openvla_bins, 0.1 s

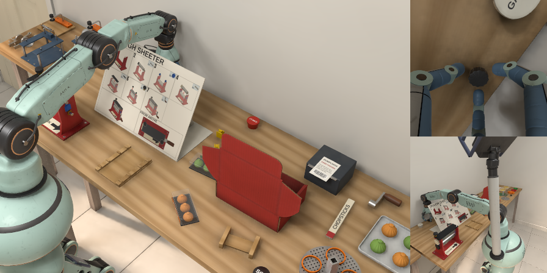R -143 -240 2007, 2 69 72, 70 -53 48, 46, tips 0 -31 147, 27 15 146, -27 15 147. Base. Camera 2076, 0 -73 -69

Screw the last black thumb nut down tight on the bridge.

128 128 128 128 128 128 82 128 128 128 128 128 128 128 128 128 128 128 128
